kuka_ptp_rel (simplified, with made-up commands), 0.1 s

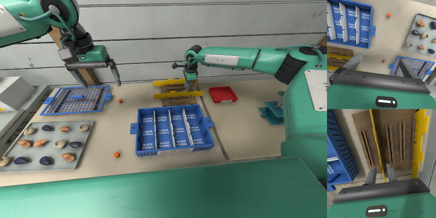R joints 97 36 -106 87 -84 78 -40, 659 -205 102, 1 0 -100, 100 0 1, 31. L joints 116 47 -92 118 -67 97 -109, 464 189 315, 0 0 -100, 0 100 0, 110. Torso joints 586. Base. Camera 128 -7 572, 61 -6 -79, -9 -100 0

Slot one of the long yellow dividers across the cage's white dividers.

R: PTP_REL {A1 -0.87, A2 -0.15, A3 -0.19, A4 -0.30, A5 -0.20, A6 -0.47, A7 -0.10}
L: PTP_REL {A1 0.03, A2 0.00, A3 0.01, A4 0.05, A5 0.02, A6 0.00, A7 0.05}
